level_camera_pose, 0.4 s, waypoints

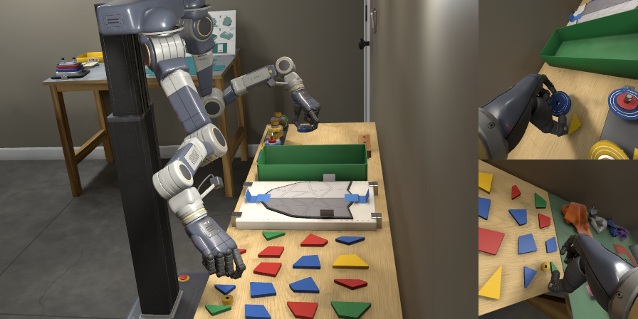R -92 702 1068, 0 100 0, 73 0 -69, 24, tips 16 20 106, 17 74 108, 6 44 74, -10 40 66, -22 39 60. L 179 689 1939, -6 100 -6, -66 0 75, 33, tips 15 -14 111, 16 -79 111, 6 -45 63, -10 -42 56, -22 -41 51. Base. Camera 775, -3 38 93, 100 8 0
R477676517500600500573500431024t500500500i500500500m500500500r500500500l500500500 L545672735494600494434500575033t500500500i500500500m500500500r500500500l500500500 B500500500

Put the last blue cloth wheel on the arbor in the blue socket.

R477675517500600500573500431024t500500501 L524665728493600495439500579018t500495500i500504500l501500500
